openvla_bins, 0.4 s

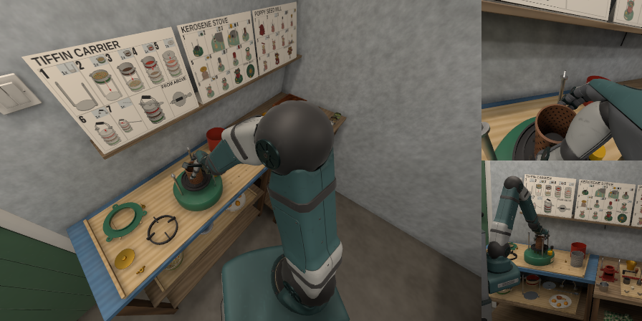R -206 36 750, -53 56 63, -7 -77 63, 71, tips 16 4 125, 24 90 125, 7 91 125. Base. Camera 773, 0 -66 -75

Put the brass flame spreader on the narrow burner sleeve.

128 123 122 128 128 128 205 128 130 128 128 128 128 128 126 128 128 128 128
